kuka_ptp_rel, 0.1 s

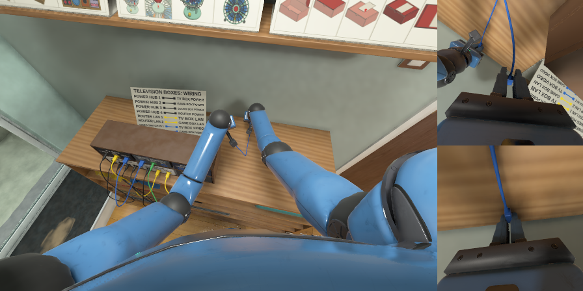R joints 7 39 37 -7 -49 14, 731 -315 17, 45 -14 -88, 30 95 0, 10. L joints -37 26 86 -7 -82 43, 591 -128 174, 48 -20 -85, -5 96 -26, 17. Torso joints 702. Base. Camera 98 -12 833, 52 -9 -85, -17 -99 0

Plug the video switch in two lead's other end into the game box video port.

R: GRIP(0.0)
L: GRIP(0.0)
